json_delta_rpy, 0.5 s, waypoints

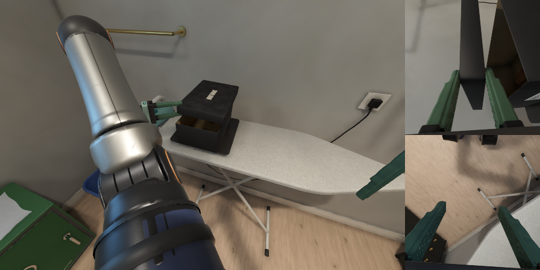R 346 36 1193, 0 0 -100, 0 100 0, 80. L 215 604 1088, 100 -8 -4, -5 -1 -100, 35. Camera 75 77 1401, 32 69 -64, 91 -42 0

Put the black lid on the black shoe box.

{"right": {"position": {"x": 0.1, "y": 0.0, "z": 0.0}}, "left": {"position": {"x": -9.2, "y": 4.1, "z": -2.0}, "rotation": {"roll": 0.0, "pitch": -0.3, "yaw": 0.1}, "grip": 0.37}}
